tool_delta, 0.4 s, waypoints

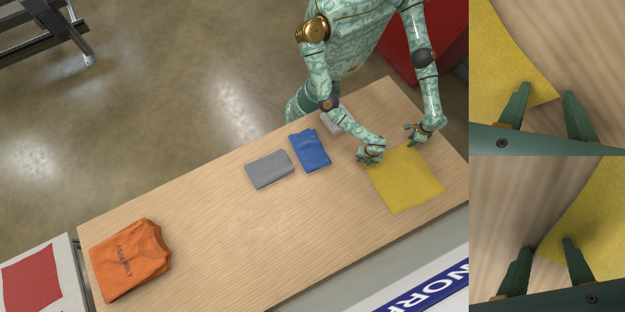R 554 1374 472, 6 100 -3, 91 -7 -41, 39. L 813 1373 578, -2 100 -6, 37 7 93, 41. Base. Camera 2189, -9 93 36, 100 9 0

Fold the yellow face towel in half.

R500500501500500500500 L500500502500499500497 B500500500
